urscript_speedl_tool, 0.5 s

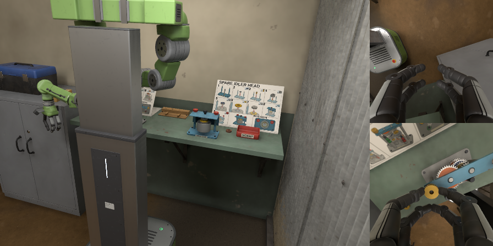R -401 486 1551, 0 100 0, 75 0 -66, 22, tips 19 -18 146, 18 20 146, -18 5 141, -18 -5 141. L -764 638 1409, 0 100 0, -80 0 60, 24, tips 19 20 146, 18 -20 147, -18 -20 147, -18 19 147. Base. Camera 626, 2 37 93, 100 -4 0

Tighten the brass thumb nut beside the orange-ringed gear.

speedl(in_tool([0.016, -0.030, 0.002, 0.00, 0.00, 2.05]), a=5) # right
rq_move(241) # right
set_thumb([0.000, 0.000, 0.000]) # right
set_index([0.000, 0.000, 0.000]) # right
set_middle([0.000, 0.000, 0.000]) # right
set_ring([0.000, 0.000, 0.000]) # right
speedl(in_tool([0.000, 0.000, 0.000, 0.00, 0.00, 0.00]), a=5) # left
rq_move(208) # left
set_thumb([0.000, 0.000, 0.000]) # left
set_index([0.000, 0.000, 0.000]) # left
set_middle([0.000, 0.000, 0.000]) # left
set_ring([0.000, 0.000, 0.000]) # left
set_base([0.000, 0.000, 0.000])
